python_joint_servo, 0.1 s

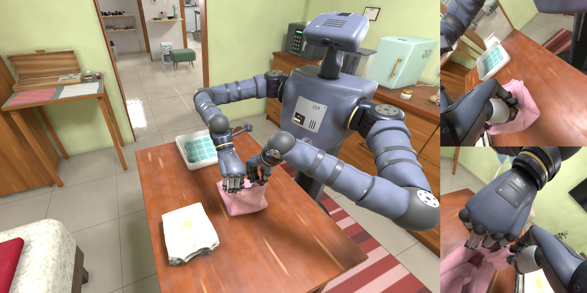R joints 80 31 -78 102 87 -53 -6, 512 30 138, 5 14 -99, 28 95 15, 0, tips 15 36 124, 21 50 125, 3 45 124, -13 47 121, -27 49 109. L joints 82 37 -75 111 103 -78 -34, 419 59 137, 5 15 -99, 28 95 16, 0, tips 13 -41 124, 22 -50 126, 4 -53 125, -13 -47 122, -27 -49 109. Torso joints 572. Base. Camera 858 382 679, -49 -63 -60, -79 62 0
right.servo_j([1.399, 0.547, -1.359, 1.773, 1.519, -0.925, -0.105])
right.gripper.move(0.000)
right.move_thumb(0.015, 0.036, 0.124)
right.move_index(0.021, 0.050, 0.125)
right.move_middle(0.003, 0.045, 0.124)
right.move_ring(-0.013, 0.047, 0.121)
right.move_little(-0.027, 0.049, 0.109)
left.servo_j([1.433, 0.646, -1.315, 1.931, 1.798, -1.363, -0.598])
left.gripper.move(0.000)
left.move_thumb(0.013, -0.041, 0.124)
left.move_index(0.022, -0.050, 0.126)
left.move_middle(0.004, -0.053, 0.125)
left.move_ring(-0.013, -0.047, 0.122)
left.move_little(-0.027, -0.049, 0.109)
torso.move(0.572)
base.move(0.000, 0.000, 0.000)

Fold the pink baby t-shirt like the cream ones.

right.servo_j([1.361, 0.636, -1.342, 1.837, 1.537, -0.877, -0.139])
right.move_thumb(0.020, 0.071, 0.106)
right.move_index(0.018, 0.028, 0.115)
right.move_middle(0.005, 0.037, 0.119)
left.servo_j([1.460, 0.568, -1.349, 1.930, 1.755, -1.373, -0.523])
left.move_thumb(0.020, -0.077, 0.104)
left.move_index(0.018, -0.028, 0.115)
left.move_middle(0.005, -0.044, 0.120)
left.move_little(-0.028, -0.049, 0.109)
